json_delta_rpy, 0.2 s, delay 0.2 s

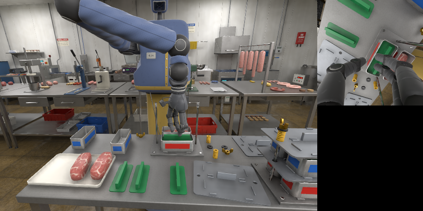R 595 145 149, -4 -1 -100, -87 -49 4, 22, tips 0 -23 176, 15 22 178, -15 22 178. Base. Camera 1257 167 485, -94 -15 -31, -15 99 -2

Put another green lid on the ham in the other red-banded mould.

{"arm": {"position": {"x": 16.3, "y": 1.0, "z": -7.6}, "rotation": {"roll": 0.5, "pitch": 0.1, "yaw": 8.2}}}
